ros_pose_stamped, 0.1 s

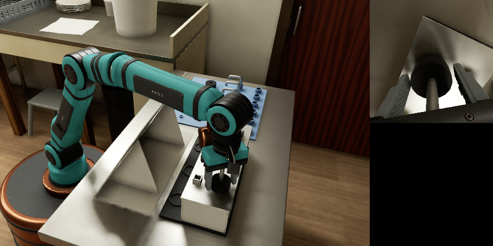R 847 -296 136, 0 1 -100, -81 -59 -1, 64. Base. Camera 913 -887 748, -23 78 -58, 95 31 3
pose: {position: {x: 0.8474, y: -0.2961, z: 0.1361}, orientation: {x: -0.892, y: 0.452, z: 0.000, w: 0.003}}
gripper: {position: 0.0640}
base: {forward: 0.0000, left: 0.0000, turn_left: 0.000}

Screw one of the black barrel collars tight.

pose: {position: {x: 0.8476, y: -0.2959, z: 0.1365}, orientation: {x: -0.910, y: 0.415, z: 0.003, w: 0.000}}
gripper: {position: 0.0282}
